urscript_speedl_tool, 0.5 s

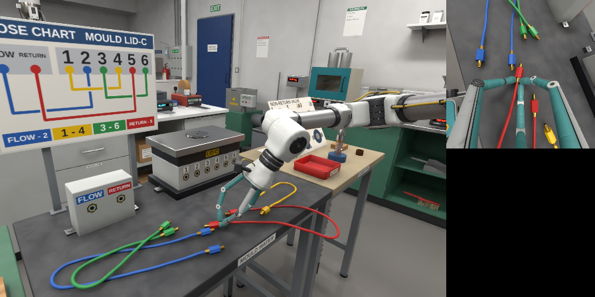R 15 411 602, -53 85 2, 4 0 100, 8, tips 0 -18 199, 6 0 199, -6 4 199. Base. Camera 429, 1 32 95, 100 -4 0

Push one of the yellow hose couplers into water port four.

speedl(in_tool([0.000, 0.000, 0.000, 0.00, 0.00, 0.00]), a=5)
rq_move(231)
set_thumb([0.000, -0.023, 0.003])
set_index([0.000, 0.014, 0.003])
set_middle([0.000, 0.000, 0.000])
set_base([0.000, 0.000, 0.000])
